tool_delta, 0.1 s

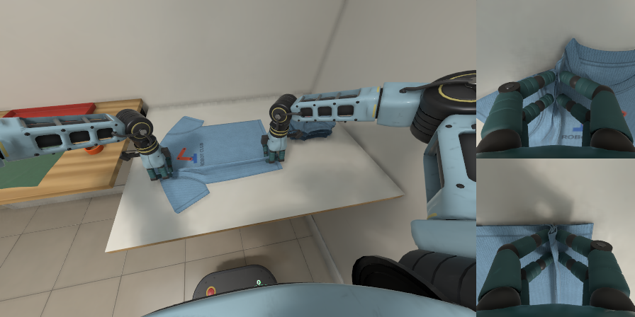R 131 483 400, -1 100 0, 18 0 -98, 2, tips 19 -12 128, 19 7 126, -19 9 128, -19 -9 128. L -266 482 326, 0 100 0, -18 0 98, 4, tips 19 12 129, 19 -8 127, -19 -10 128, -19 9 127. Base. Camera 1276, 0 77 64, 100 0 0

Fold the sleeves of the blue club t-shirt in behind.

R500500501500500500516t500492503i500513504m500510503r500490503 L500500501500500500515t500508502i500488503m500490503r500510503 B500500500
